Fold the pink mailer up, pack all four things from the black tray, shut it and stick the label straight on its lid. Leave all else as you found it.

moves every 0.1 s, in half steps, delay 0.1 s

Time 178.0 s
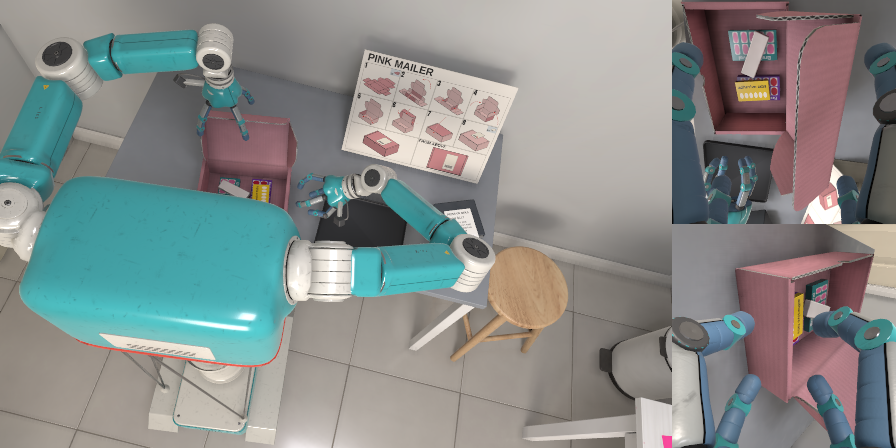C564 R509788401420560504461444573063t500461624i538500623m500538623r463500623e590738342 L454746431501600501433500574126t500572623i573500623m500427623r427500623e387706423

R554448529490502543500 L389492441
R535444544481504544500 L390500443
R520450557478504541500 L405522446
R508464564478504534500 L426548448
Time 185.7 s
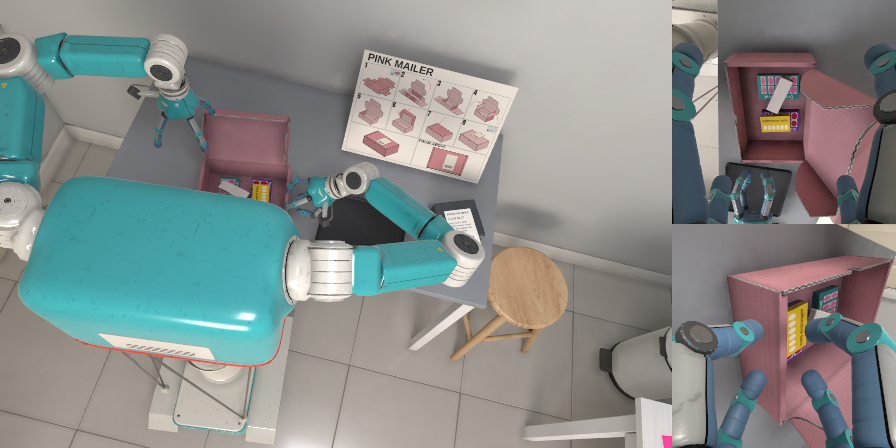C564 R500792401429571504454450573043t500472623i528500623m500528623r472500623e587743347 L441746426500600499433500574126t500572623i573500623m500427623r428500623e373704424

L607508553e606492495
L607508553
L585506544
L543504520
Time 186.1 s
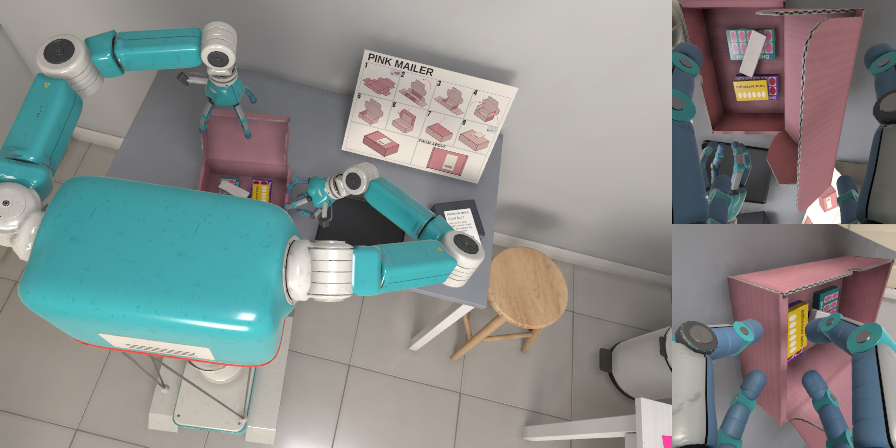C564 R500792401429570504454450573044t500472623i528500623m500529623r472500623e587743347 L464747438499600499433500574126t500572623i573500623m500427623r428500623e397703422

R499496498
L499498498
hold
hold
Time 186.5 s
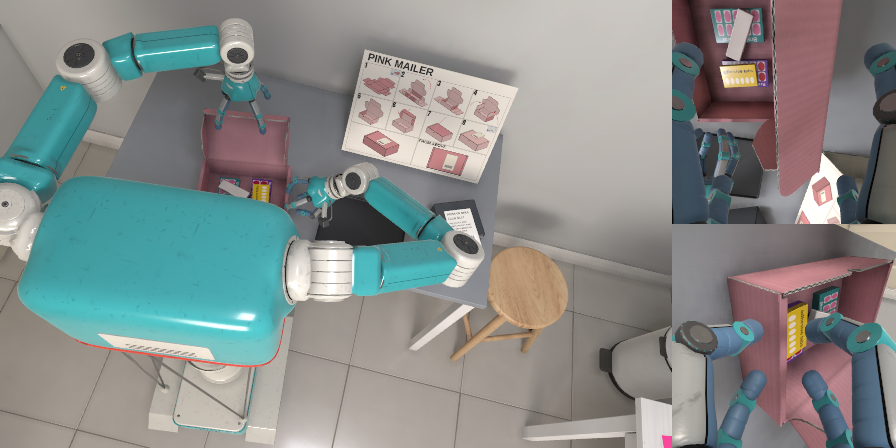C564 R500792401429570504454450573044t500472623i528500623m500529623r472500623e587743347 L467748439500600500433500574126t500572623i573500623m500427623r428500623e398703421

hold
R502498499
R502500499 L502498499
hold
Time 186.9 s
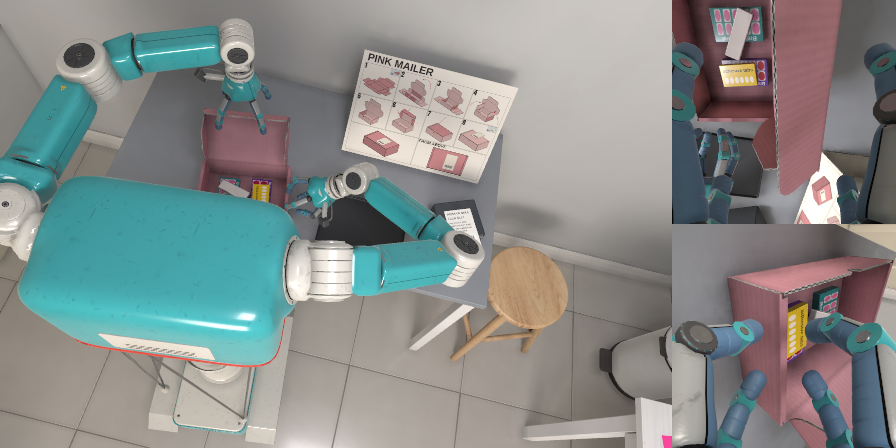C564 R500792401429570504454450573044t500472623i528500623m500529623r472500623e587743346 L467748439500600500433500574126t500572623i573500623m500427623r428500623e398703421

hold
hold
R499512498 L501542502
R496528498 L502588503
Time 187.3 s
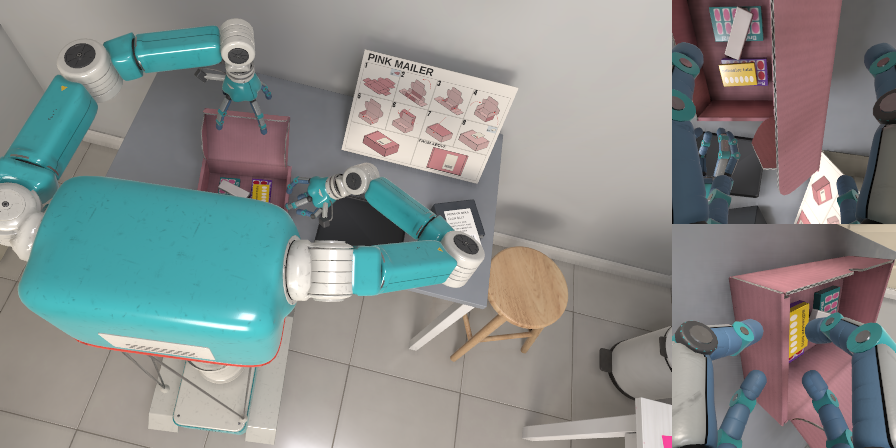C564 R501792401429570504454450573044t500472623i528500623m500529623r472500623e587743346 L467748439500600500433500574126t500572623i573500623m500427623r428500623e398703421

R493536500 L502600503
R493530500 L499582496
R496518498 L497538470
L495492444e484494505
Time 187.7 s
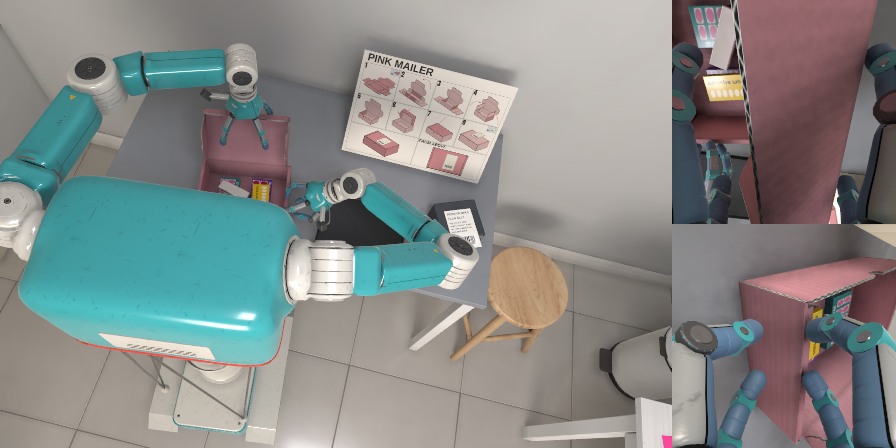C564 R499798401429570504454449573044t500472623i530500623m500529623r472500623e585747347 L467767440500600500433500574126t500572623i573500623m500427623r428500623e398714421

L495470434
Ri498500500 L496470431496500501500
L494474432486500501500
L496480431474500502500
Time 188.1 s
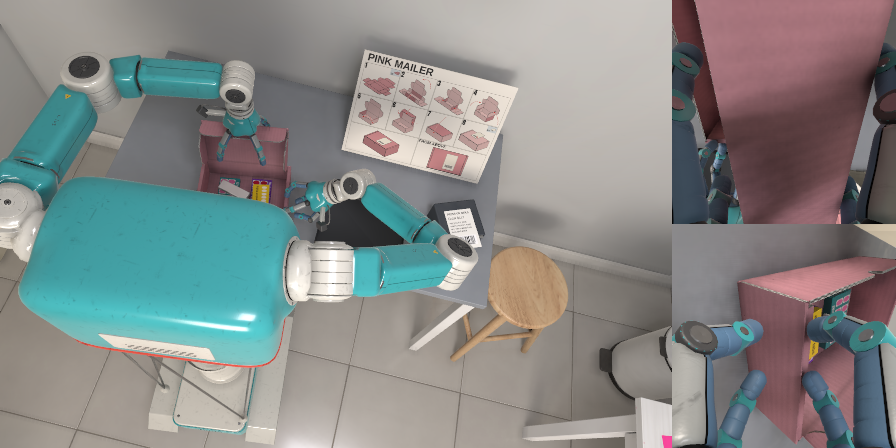C564 R499798401428569504455449573044t500472623i530500623m500529623r472500623e585748346 L467763425500600498433501574126t500572623i573500623m500427623r427500623e395713422

Ri497500501 L496490431462500503500
L496500431460500503500t500499500i497500500m500503500
Rm500499500 L495516436468500501500t500487504i482500505m500518505r518500505
R499510496 L497530445481500502500t500491503i489500504m500511504r513500504
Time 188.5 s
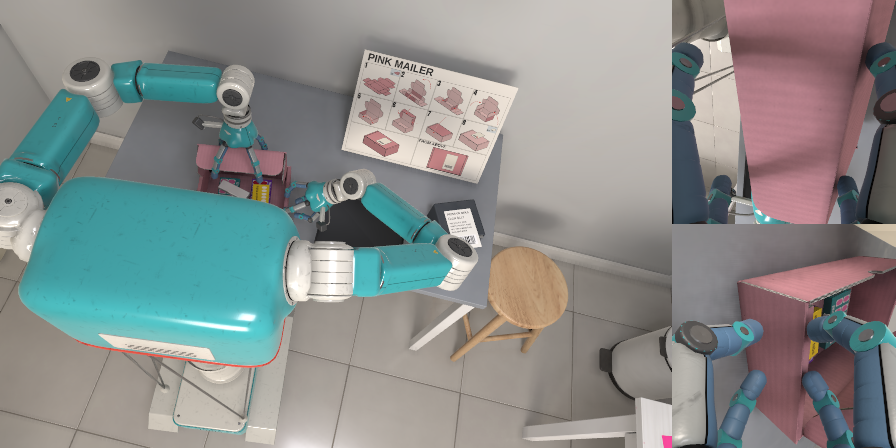C564 R499798401428569504455449573044t500472623i530500623m500529623r472500623e585748346 L466762411499597475433517572126t500573623i572500623m500428623r427500623e395717422

Ri496500501 L499532466496500501500i492500502m500507502
L499528486507500500500t500496500i496500500m500503500r507500501
L499526496514500499500t500496500i495500500m500504500r508500501
Rm500498500 L499526498516500498500t500495500i494500500m500506500r509500501
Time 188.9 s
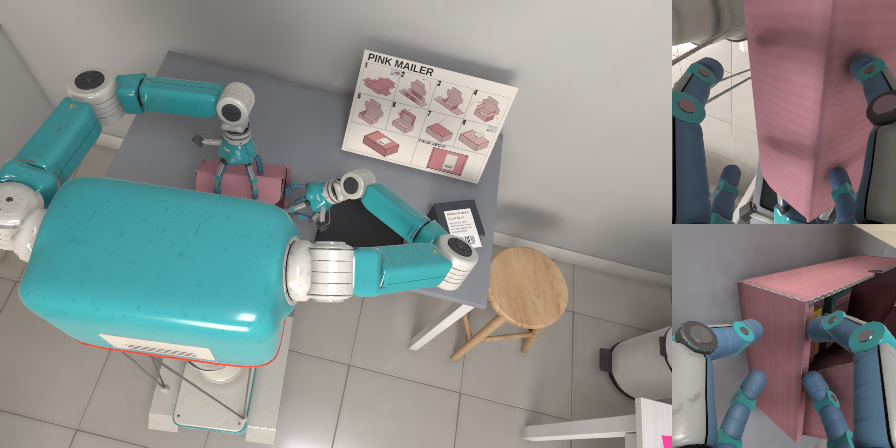C564 R499798401428569504455449573044t500472623i530500623m500529623r472500623e585748346 L466769403499596471433521571110t500563626i560500626m500440627r437500626e395723421

Ri495500500 L499526498517500500500t500493500i491500500m500509500r511500500
L500524500520500500500t500492500i490500500m500511500r512500500
L500522500523500500500t500491499i489500499m500511499r514500499
L500522503524500499500t500491499i489500498m500512498r514500499
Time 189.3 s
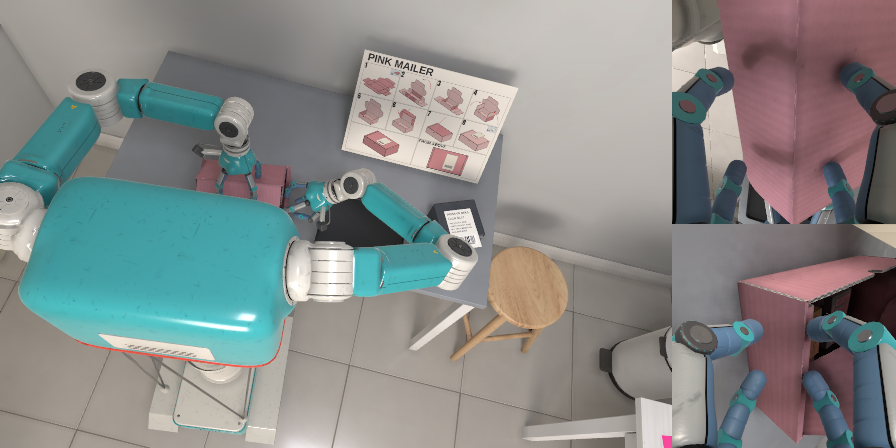C564 R499798401428569504455449573044t500472623i530500623m500529623r472500623e585748346 L466775403500599484433512573093t500555625i551500626m500449627r446500626e395724421

Ri494500500 L500522503524500499500t500490498i488500497m500512497r516500497
L498522501524500499500t500486497i485500495m500515495r519500495e509490498
Rm500497500 L500524503529500498500t500507499i513500498m500487498r489500498
L499526506532500499500t500507500i514500499m500486499r487500499
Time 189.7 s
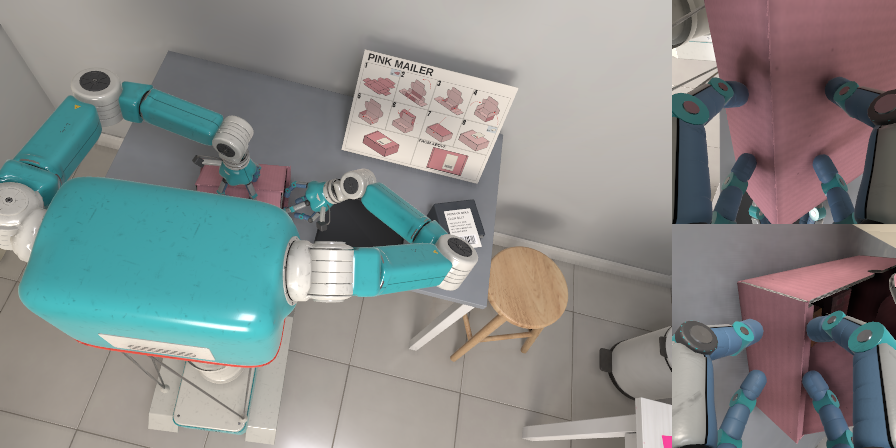C564 R499798401428569504455449573044t500472623i530500623m500529623r472500623e585747346 L466780404500600503433498574067t500543623i539500624m500462624r461500624e396722421

L499522506527500500500t500509500i519500499m500481499r483500500
L501516504520500500500t500500499i509500499m500491499r497500500
Ri494500499m500497499 L502512506516500498500t500499500i504500499m500496499r502500500
L501510504516500498500i499500500m500500499
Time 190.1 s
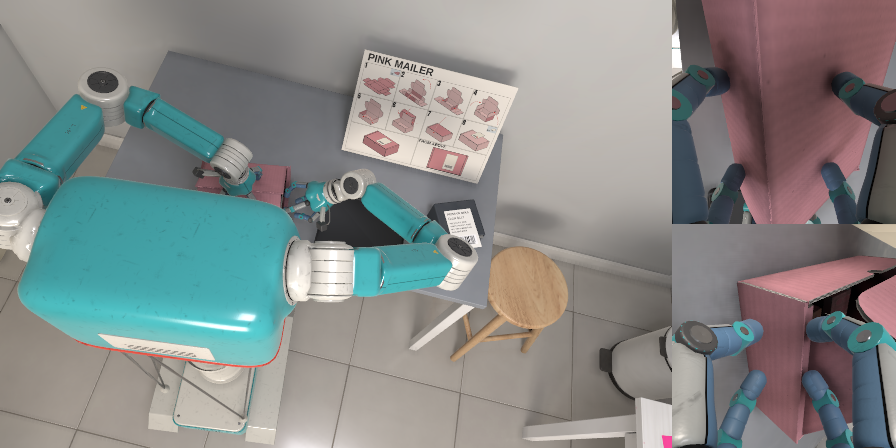C564 R499798401428569504455449573044t500472623i530500623m500529624r472500623e585747346 L466785405501598522433484572090t500550623i555500622m500446623r448500623e400721420

L500504503t500493500i489500501m500511501r509500500
Ri493500499 Li487500501m500512501
hold
Lr507500500
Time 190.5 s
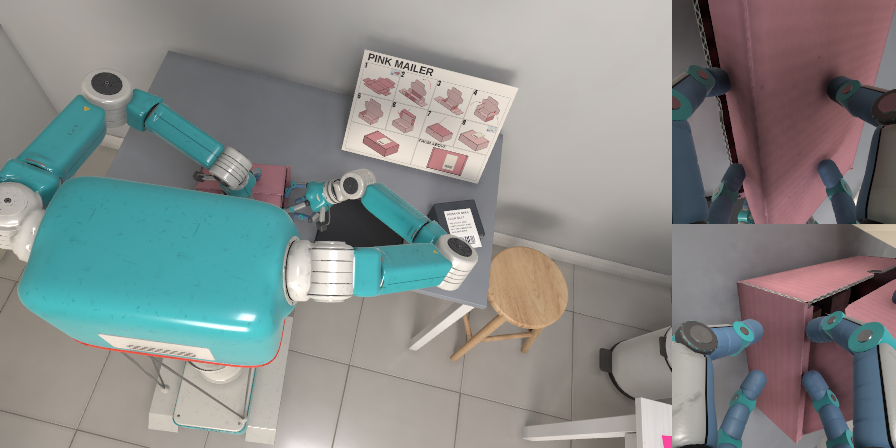C564 R499798401428569504455449573044t500472623i530500623m500529623r472500623e585747346 L466786406502596529433479571082t500545623i551500623m500449623r453500623e401721420

Li496500500m500504500r505500500
hold
L500502500500500500500m499503500
Rm500497499 L499512496509500498500i497501500m499503500r505501500
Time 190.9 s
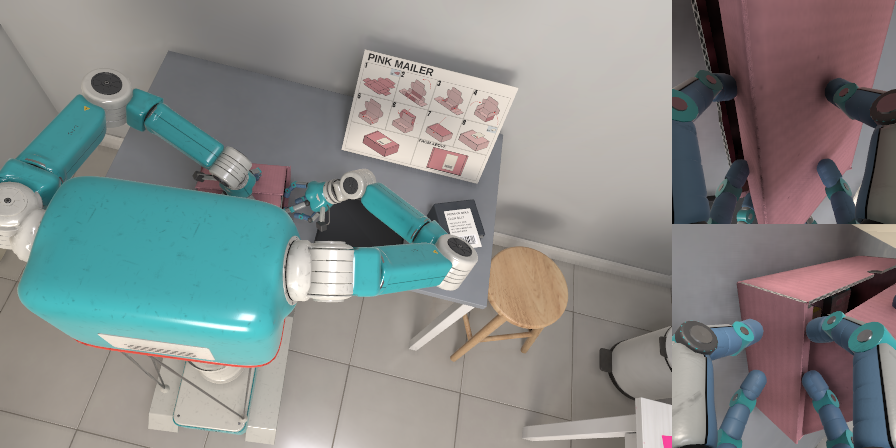C564 R499798401428569504455449573044t500472623i529500623m500529623r472500623e585747346 L466786406502596529433479571078t500544623i548500623m500453623r454500623e401721420

L500522490517500500500i497501500m498503500r505501500
Ri492500500 L499518488503500500500t500499500i499501500m498501500r503501500
L500506490478500501500t500501500i501501500m498499500r501501500
L500498490462500503500i500500501r499500500
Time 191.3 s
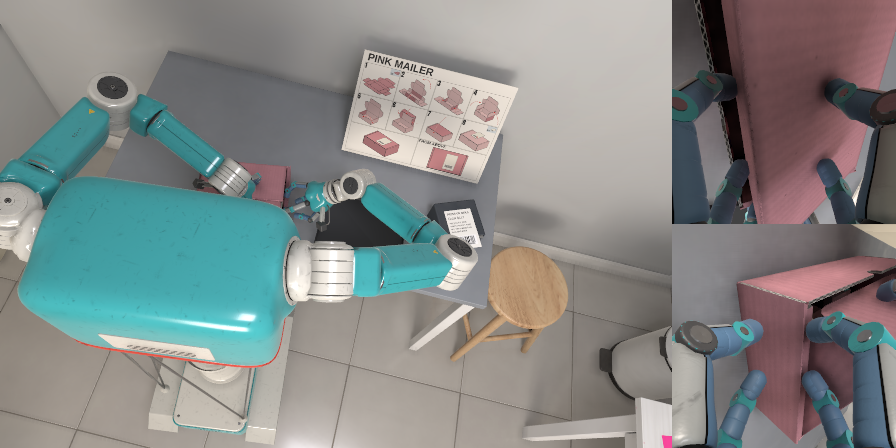C564 R499798401428569504455449573044t500472623i529500623m500529623r472500623e585747346 L466789405502594533432477570078t500544623i548500623m500453623r453500623e403723419

L500498490460502503500t500502500i501500500m500499500r499500500
L500504487464502502500t500501500i497500500m500503500r503500500
L500514483471500502500i498500500m500502500r503500500
Ri492500499 L500520483481500502500
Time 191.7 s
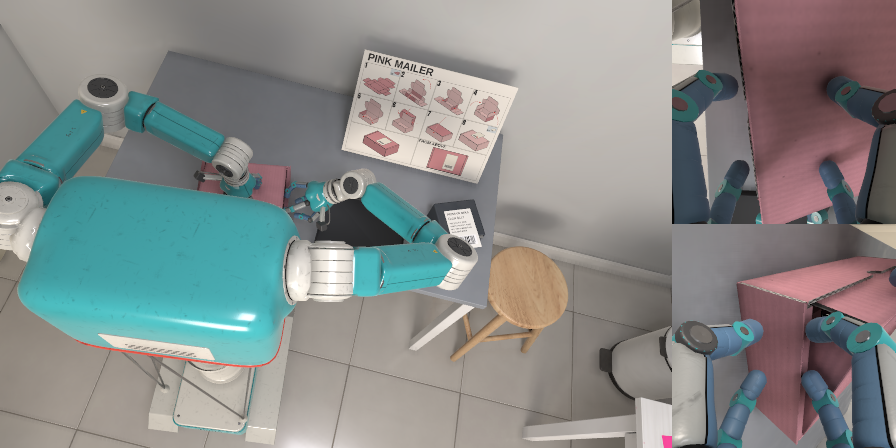C564 R499798401428569503455449573043t500472623i529500623m500528623r472500623e585747346 L466790402501600506433496574080t500546623i548500623m500452623r451500623e398726420

L499522486t500502500i501500500m500499500r501500500
L499522488
L498522491498500501500
L499514496
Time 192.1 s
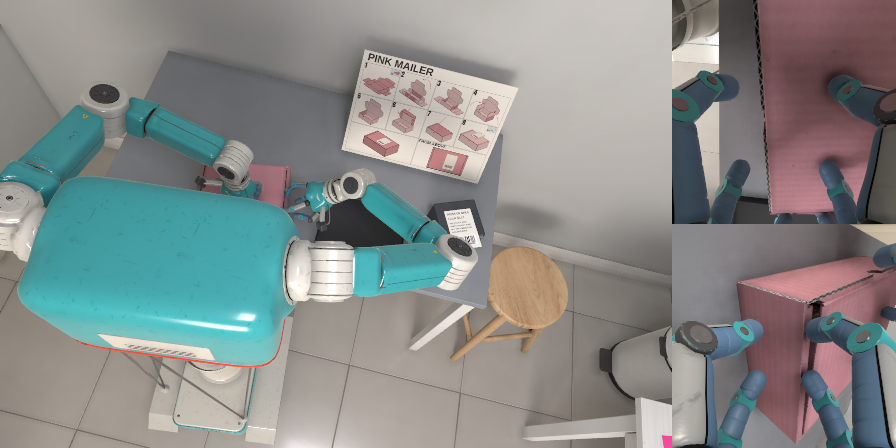C564 R499798401428569503455449573043t500472623i529500623m500528623r472500623e585747346 L465795399500600500433500574082t500548623i548500623m500452623r451500623e397731419

Rm500499500
hold
Lr502500501
R500510497i492500498
R505486496 L500480500
R514456495t500503500i494500499r503500500 L498454501t500497500i498500500m500503500r504500501
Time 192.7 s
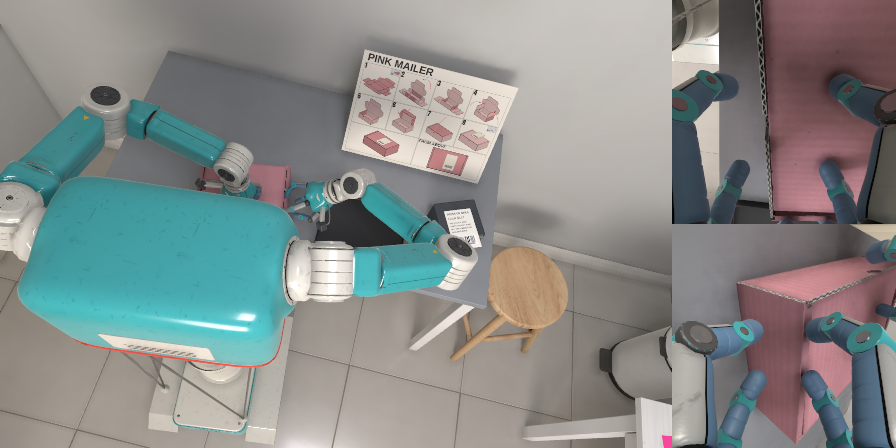C564 R499798401428569503455449573043t500472623i528500623m500528623r472500623e585747346 L465796398500600500433500574082t500548623i548500623m500452623r451500623e397731419

R544450475506512505500t500505500i501500500m500501500r505500500 L482448536500500497500t500489500i489500500m500511500r511500500
R577470450511528514500t500505500i505500501r505500500 L459462576500500493500t500488500i488500500m500512500r511500500
R583484441510532517500t500505500r506500500e535420379 L452474583500500493500t500488500i488500500m500512500r512500499
R575488449509526516500t500505498i492500498m500491498r508500497e519428398 L458478574500500493500t500489500i488500500m500512500r512500500
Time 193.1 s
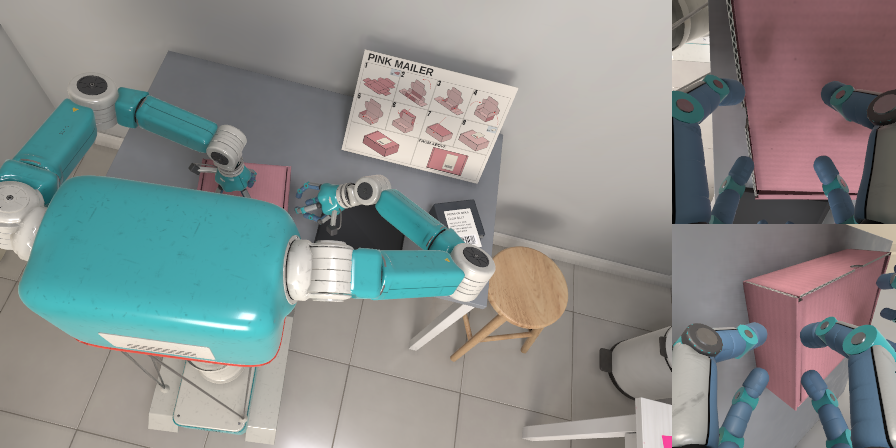C564 R509791396426566513464445576039t500476623i525500622m500528623r475500623e591737334 L461787407503600500433502574066t500539623i541500623m500460623r460500624e390726421

R568492457509524516500t500502500i499500500m500499500r502500500e505448409 L463482568500500493500t500494499i490500498m500510498r510500498
R563494458508524514500i496500500m500496500e496464408 L466482565t500497500i496500500m500504500r504500500
R561494455508524514500i498500501m500497501 L465482564499500496500t500493498i489500497m500510497r510500497
R559492456506522515500m500497501 L465480564501500494500t500500501i501500501m500499501r499500501
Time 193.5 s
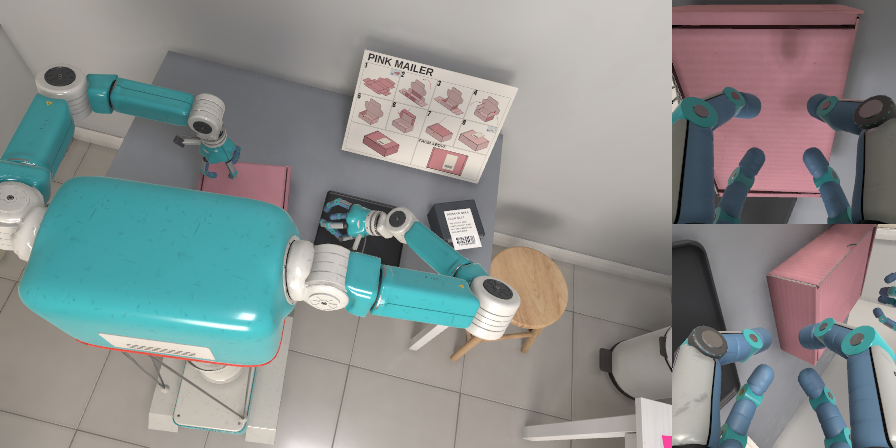C564 R524789387423556532486437577032t500479623i523500622m500525622r480500623e593724313 L452783422507600500433505574046t500530623i530500622m500471622r471500623e377723423

R567492453508526517500t500503499i496500499m500496499r505500498 L461480572500500493500t500494498i490500497m500510497r510500497
R583490443510532520500t500501500i499500500m500498500r501500500e431548357 L453476588501500492500t500502501i503500501m500497501r497500501e453482498
R594488432512536523500r499500500e399574348 L458480574500500493500
R596488428512538523500t500499501r498500501e381584371 L479488536m500495502
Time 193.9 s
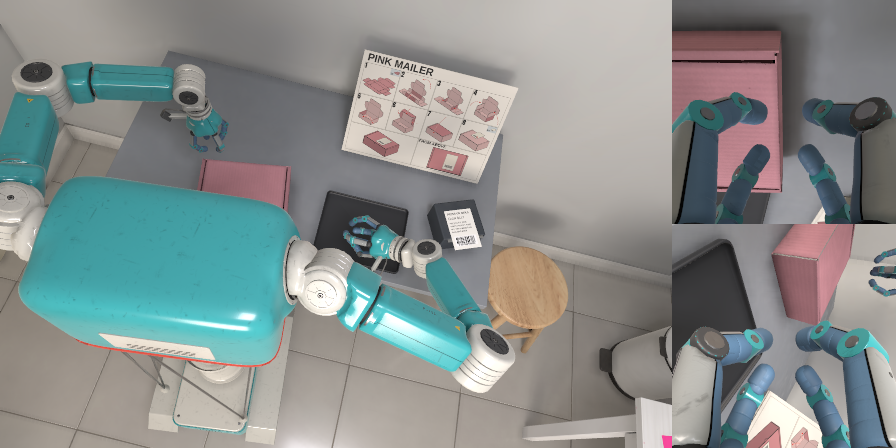C564 R539786377425543550510432573027t500481623i520500622m500521623r481500622e585728287 L443779439512599499433509574036t500526622i524500621m500476621r476500621e367721423

R599494441510534520500t500499500e392586419
R602502463506530515500e420582467
R606510481503526510500e462562503
R610516493500524507500
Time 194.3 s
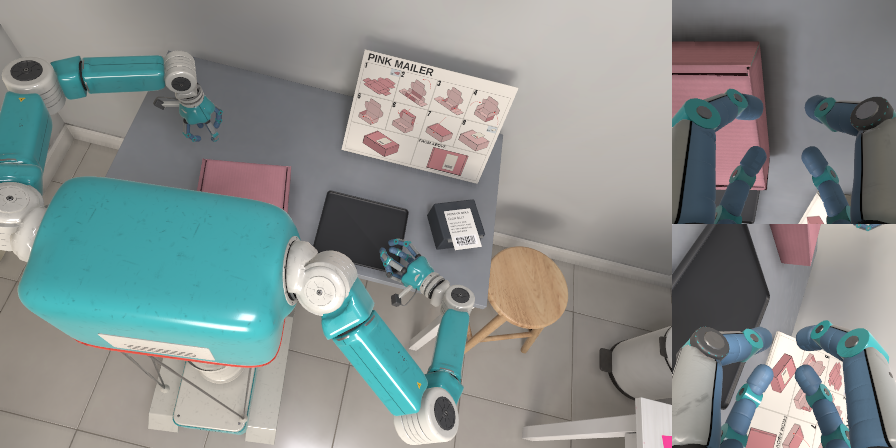C564 R562785366437529572537430561028t500479623i521500623m500521623r479500623e563745268 L441778443514599499434510574043t500528623i528500623m500472623r472500623e365720422

R612516499499522506500
R613516501498522504500
R613516501498522504500
R613516501498522504500e536508548
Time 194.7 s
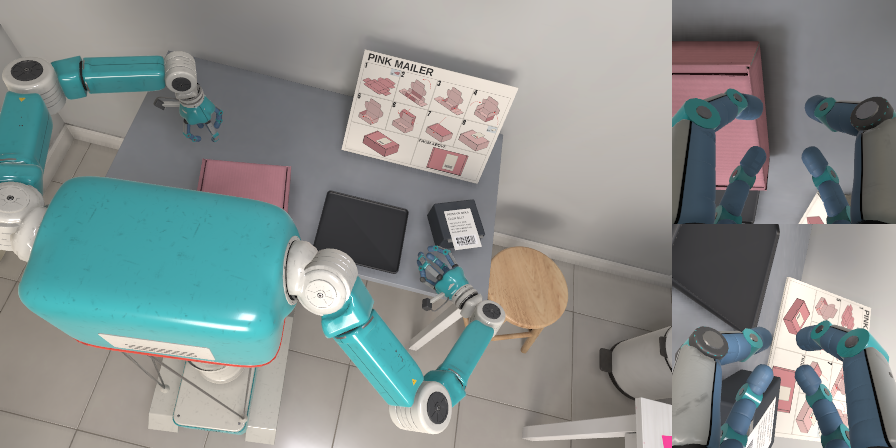C564 R587788365449527582550432554028t500479623i521500623m500521623r479500623e565751274 L441778443514599499434510574044t500528623i528500623m500471623r472500623e365720422

R613514501498522504500e539502553
R613514501497522502500e540506560
R586512498497518502500e530506550
R539504498e512502523
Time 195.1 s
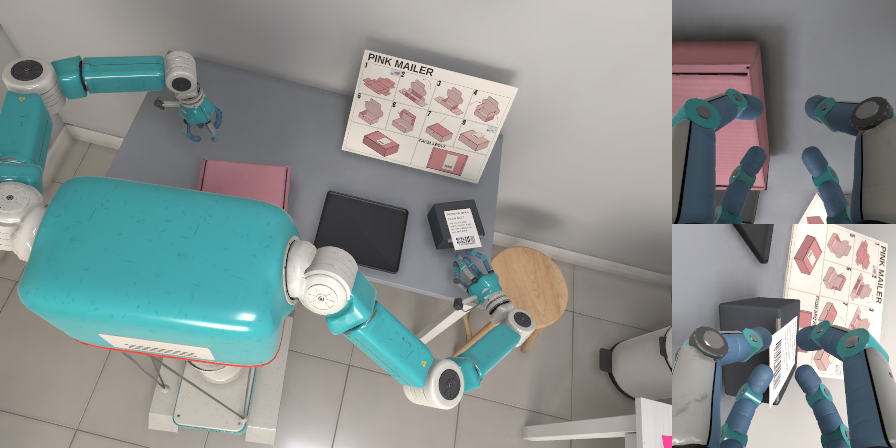C564 R613792366462527588560435546028t500479623i521500623m500521623r479500623e573753286 L441778443514599499434510574044t500528623i528500623m500471623r472500623e365720422

R509500498e504500505
hold
hold
R498506527500502500500
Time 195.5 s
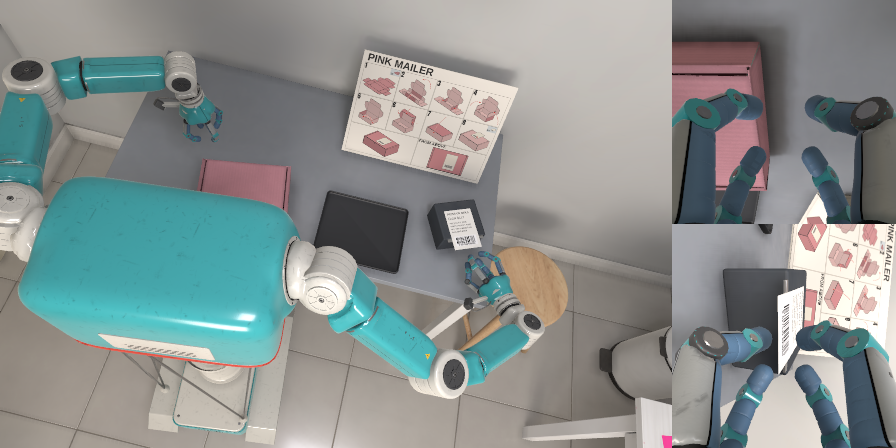C564 R618793366465527590563436544028t500479623i521500623m500521623r479500623e575753290 L441778443514599499434510574044t500528623i528500623m500471623r472500623e365720422

R494516549
R492518553500502500500
R491512542t500504500i496500500m500496500r505500500
R493504520m500495500
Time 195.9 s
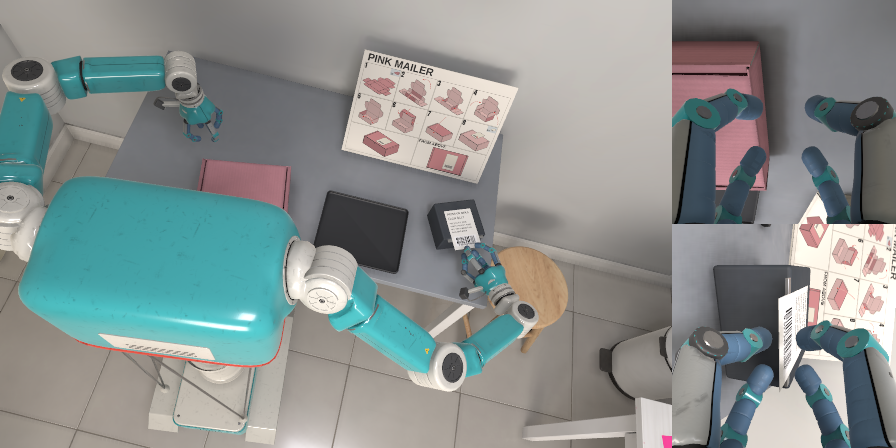C564 R617796374466527590563436543028t500479623i521500623m500521623r479500623e575756294 L441778443514599499434510574044t500528623i528500623m500471623r472500623e365720422

R498500504t500504500i496500500m500495500r506500500
Rt500505500i495500500m500495500r506500500
Ri495500500m500495500r506500500
Rt500504500i495500500m500495500r506500500
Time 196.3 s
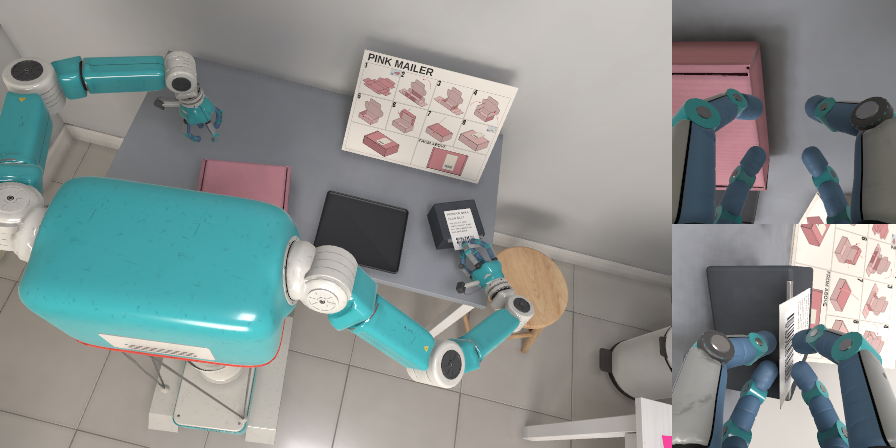C564 R616797377466527590563436543018t500484623i516500623m500516623r485500624e575757295 L441778443514599499434510574044t500528623i528500623m500471623r472500623e365720422

Rt500505500i495500500m500495500r506500499
Ri495500500m500495500r506500499
Rt500505500i495500500m500494500r506500500
Rt500505500i495500500m500494500r505500500
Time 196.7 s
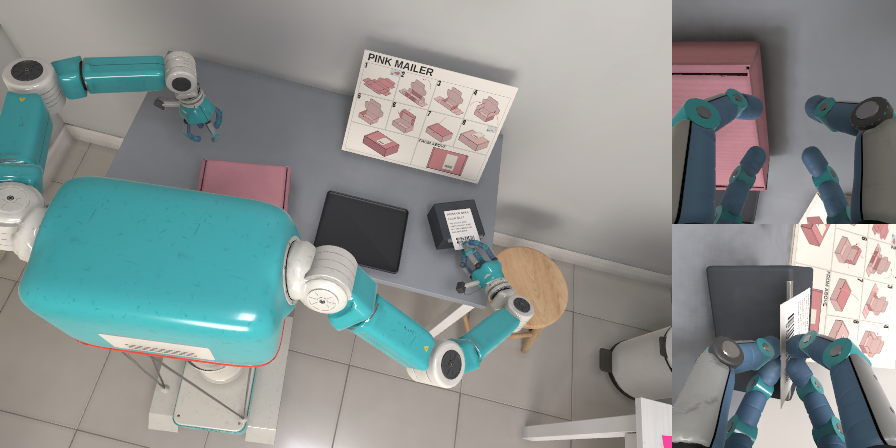C564 R616797377466527590563436543007t500490623i510500623m500510624r492500623e575757295 L441778443514599499434510574044t500528623i528500623m500471623r472500623e365720422

Rt500505500i494500500m500499499r505500500
Rt500502499i497500499m500495498r504500498
Rt500505497i493500496m500490495r509500495
Rt500508494i488500492m500486492r514500491
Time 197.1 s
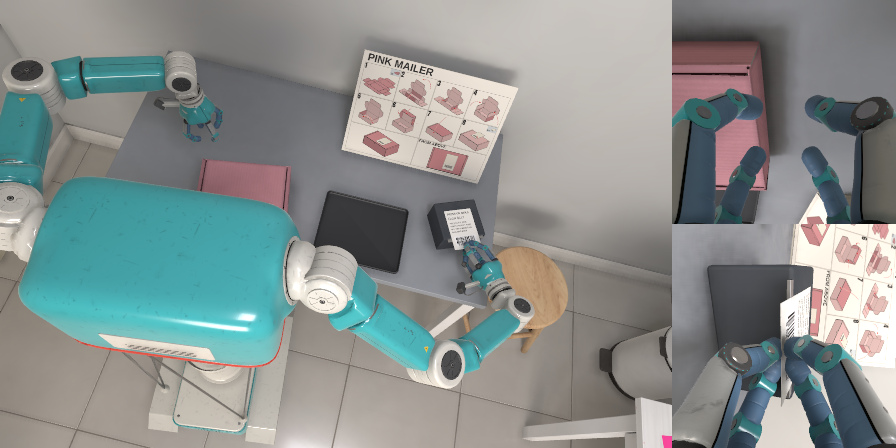C564 R617797376466527590563436543004t500492624i508500624m500509624r492500625e575757295 L441778443514599499434510574044t500528623i528500623m500471623r472500623e365720422

R498498501t500506496i490500494m500488494r512500493
Rt500507496i490500494m500488493r513500493
Rm500488493
Ri490500494
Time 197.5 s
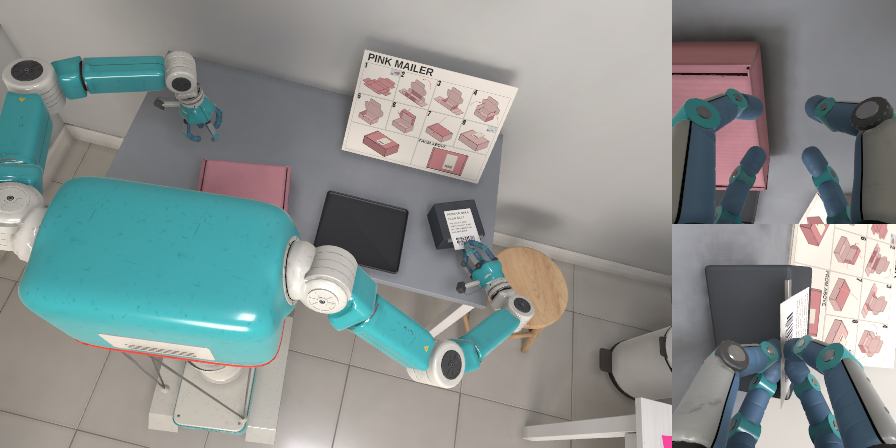C564 R617796377466527590563436543003t500492623i508500623m500508624r493500624e575757295 L441778443514599499434510574044t500528623i528500623m500471623r472500623e365720422

hold
R499496498t500509495i487500492m500484491r515500491
R500482497t500515490i478500484m500475483r524500482
R501466494t500521485i471500476m500469475r531500474
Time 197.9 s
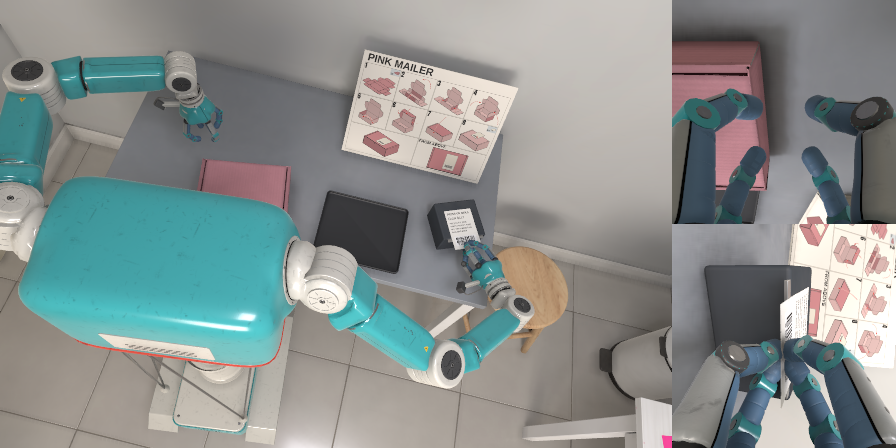C564 R616796377466527590563436543002t500493623i507500623m500508624r493500624e575757295 L441778443514599499434510574044t500528623i528500623m500471623r472500623e365720422

R505454486r532500473
R509448478t500518488i475500481m500474480r528500478 L499496498
R510442473t500514491i480500486m500479485r523500483
R510440470e497478472
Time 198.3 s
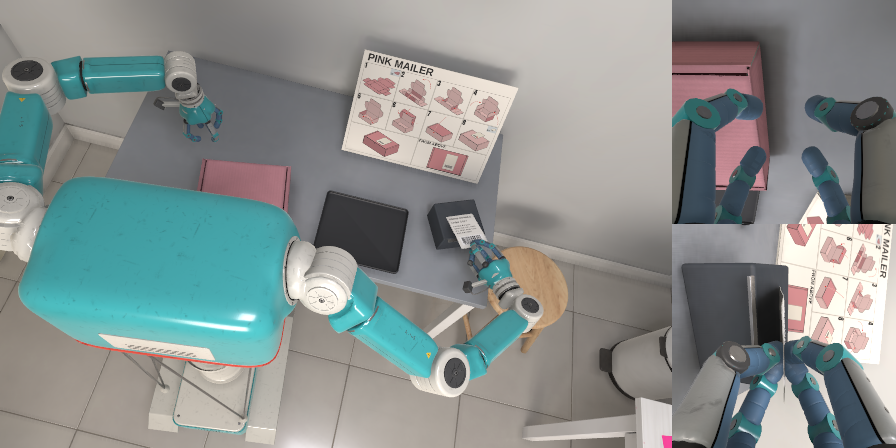C564 R618787374466527590563436543000t500494622i506500622m500506623r494500623e576753291 L441778443514599499434510574044t500528623i528500623m500471623r472500623e365720422

R512436466
R513438468
R507458480
hold
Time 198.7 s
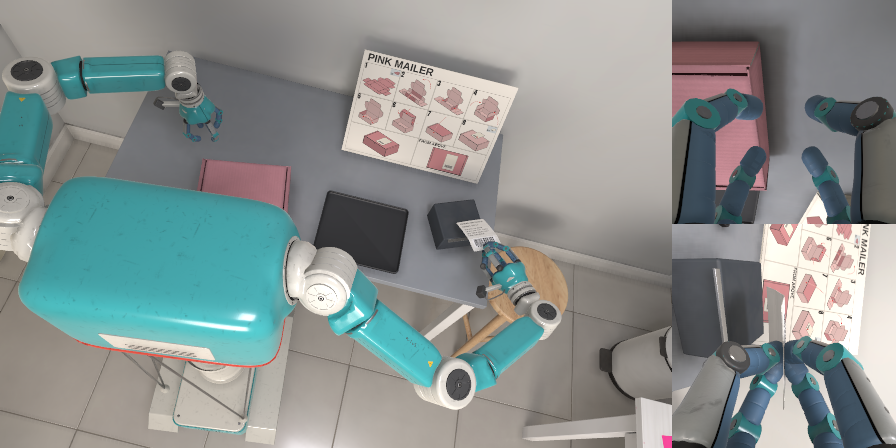C564 R620774367466528590563436543000t500494622i506500622m500506623r494500623e576747285 L441778443514599499434510574044t500528623i528500623m500471623r472500623e365720422

hold
R500498500
B499500500
B490500500
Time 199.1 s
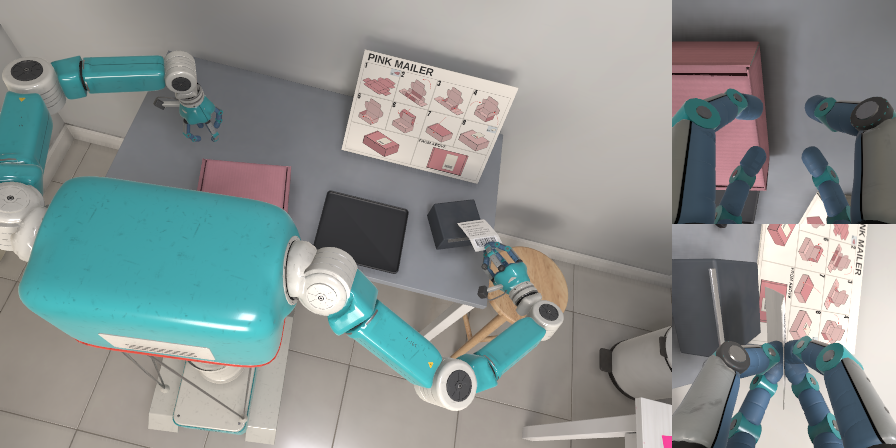C564 R620773367466527590563436543000t500494622i506500622m500506623r494500623e576747284 L441778443514599499434510574044t500528623i528500623m500471623r472500623e365720422

B476500500
B464500500
B460500499
B467500499
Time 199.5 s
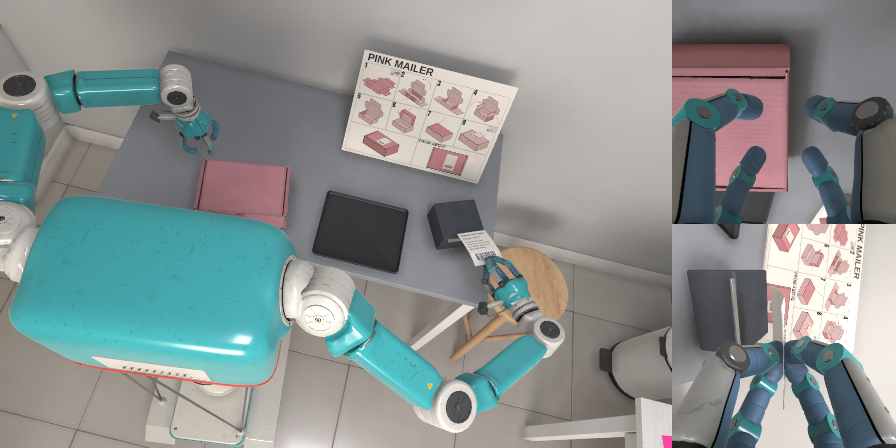C564 R619773355466527590563436543000t500494622i506500622m500506623r494500623e575747274 L439778431514599499433510574044t500528623i528500623m500471623r472500623e364720413

B480500499
L500502507500500500500
Rm500479486r524500482
hold
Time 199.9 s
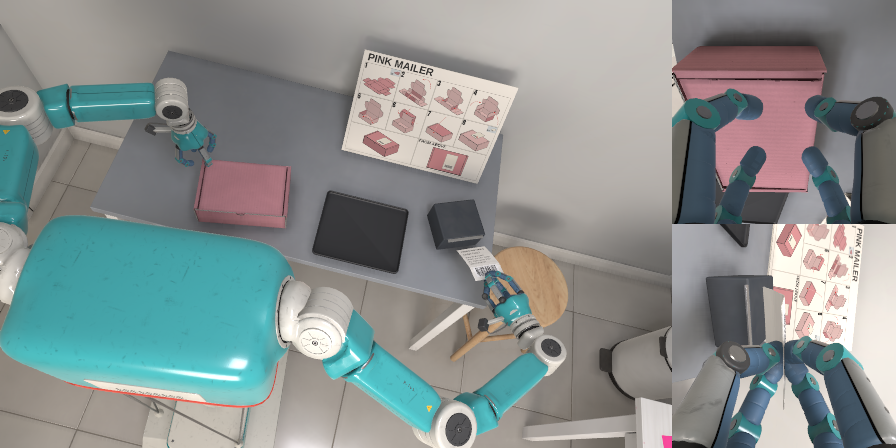C564 R618773348466527590563436543000t500494622i506500622m500506623r494500623e574747265 L438778425514599500433510574044t500528623i528500623m500471623r472500623e363720404

hold
hold
hold
B500500500
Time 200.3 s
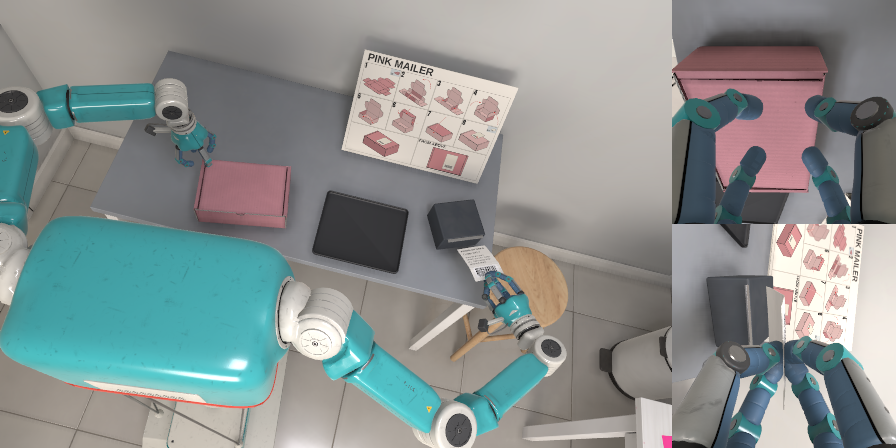C564 R618773348466527590563436543000t500494622i506500622m500506623r494500623e574747265 L438778424514599500433510574044t500528623i528500623m500471623r472500623e363720403

Re493520508
Re488536514
R498498501e486540518
R492498506e484540515
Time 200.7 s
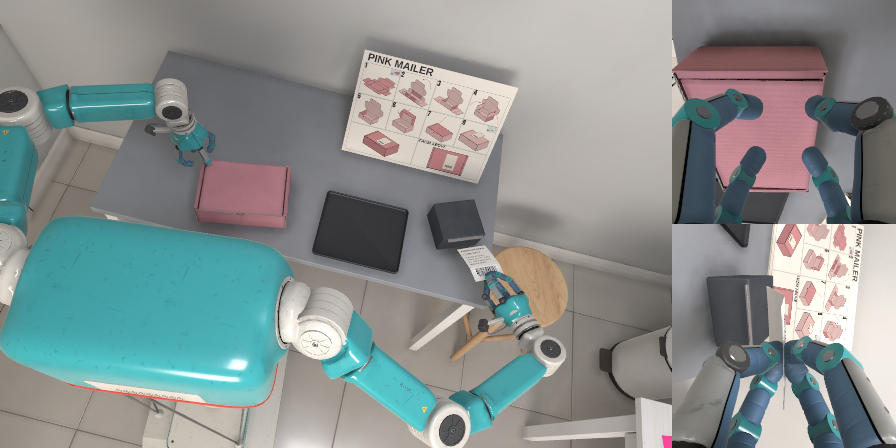C564 R618773348466527590563436543000t500494622i506500622m500506623r494500623e572750266 L438778424514599500433510574044t500528623i528500623m500471623r472500623e363720403

R456498528498502501500e471536494
R417496552497504500500
R399496563497504500500
R398496564497504500500t500515490i479499485m500478484r526499480
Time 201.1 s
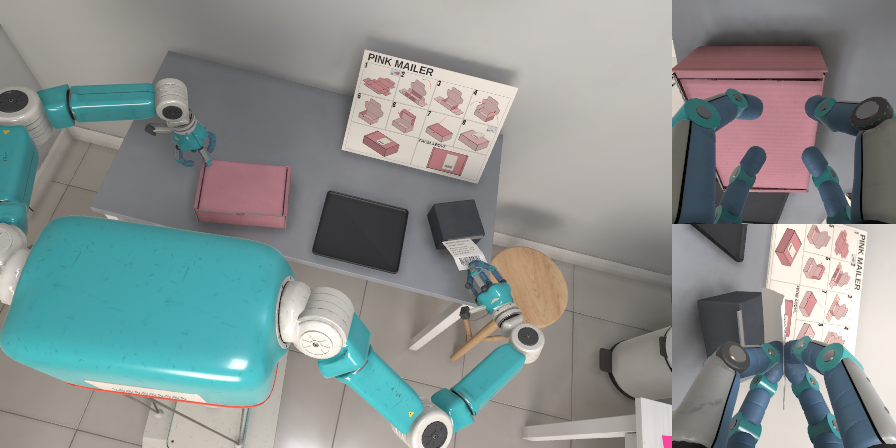C564 R603773357468529590564436543000t500494622i506500622m500506623r494500623e564759264 L438778424514599500434510574044t500528623i528500623m500471623r472500623e363720403

R399496565497504500500t500517488i476499482m500475481r528499477
R396496565497504500500t500519487i474499480m500472479r531499474e483506488
R396496565497504500500t500517489i476499483m500475482r528499477e494498492
R398496564497504500500t500518487i474499480m500473479r531499474
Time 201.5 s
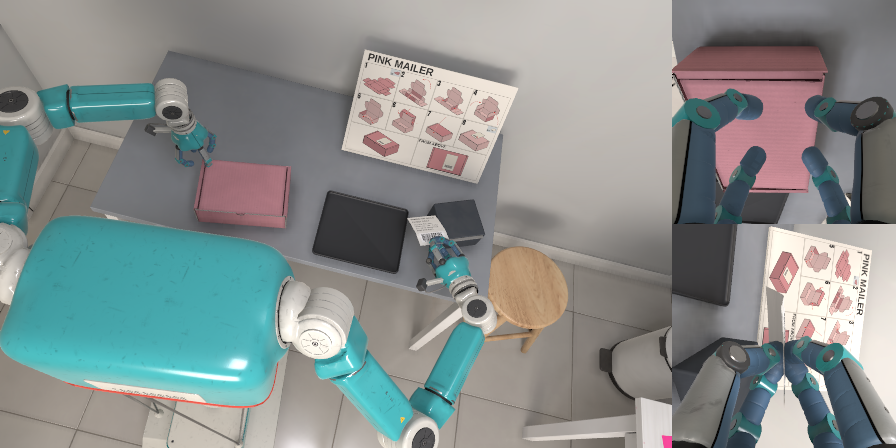C564 R583773370471532590565437543000t500494622i506500622m500506623r495500623e560761261 L438778424514599499434510574044t500528623i528500623m500471623r472500623e363720403

R398496564497504500500t500519486i473499478m500472477r532499472
R396496565497504500500i473499478r532499472
R398496564497504500500i473499478r532499472e520514540
R396496565497504500500i473499478r532499472e495550561
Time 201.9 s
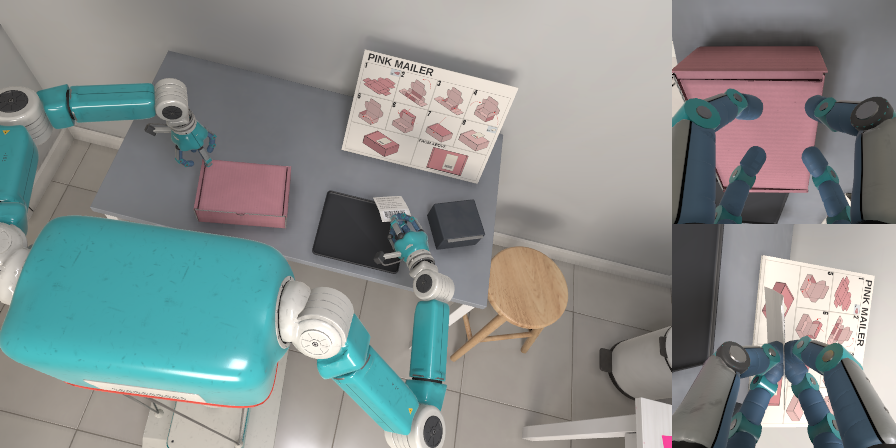C564 R560773384474534590566438542000t500494622i506500622m500506623r495500623e563760264 L438778424514599500434510574044t500528623i528500623m500471623r472500623e363720403

R396496565497504500500t500517488i476499482m500475481r529499476e466582578
R399496565496504501500t500513492i481499487m500480487r525499482e445592591
R399496565496504501500i481499487r525499482
R398496564496504498500i480499486r525499481
